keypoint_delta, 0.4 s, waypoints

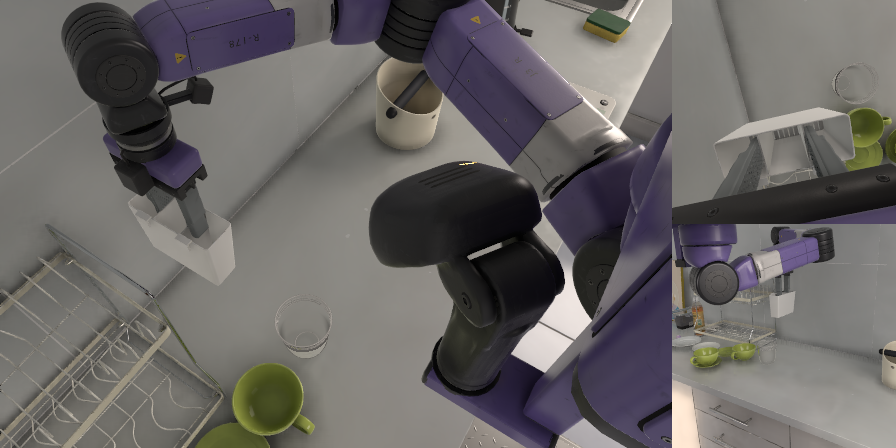R -219 570 418, 0 100 0, 84 0 -54, 50. Camera 1687, -1 82 58, 100 1 0

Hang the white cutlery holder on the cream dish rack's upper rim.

R459500443508500494491500504
